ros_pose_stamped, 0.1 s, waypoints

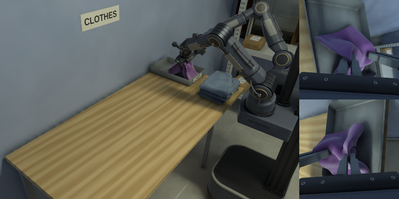R 597 -32 107, 40 46 -79, 16 -89 -44, 6. L 604 51 109, 35 -50 -79, -26 -86 43, 7. Base. Camera -134 1447 842, 48 -68 -55, -80 -59 3
right_pose: {position: {x: 0.5967, y: -0.0321, z: 0.1070}, orientation: {x: -0.947, y: -0.030, z: -0.217, w: 0.237}}
right_gripper: {position: 0.0059}
left_pose: {position: {x: 0.6035, y: 0.0510, z: 0.1093}, orientation: {x: 0.942, y: -0.082, z: 0.209, w: 0.248}}
left_gripper: {position: 0.0067}
base: {forward: 0.0000, left: 0.0000, turn_left: 0.000}

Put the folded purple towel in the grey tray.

right_pose: {position: {x: 0.6118, y: -0.0328, z: 0.0965}, orientation: {x: -0.947, y: -0.032, z: -0.221, w: 0.233}}
right_gripper: {position: 0.0065}
left_pose: {position: {x: 0.6185, y: 0.0514, z: 0.0990}, orientation: {x: 0.942, y: -0.079, z: 0.214, w: 0.246}}
left_gripper: {position: 0.0053}
base: {forward: 0.0000, left: -0.0004, turn_left: 0.000}
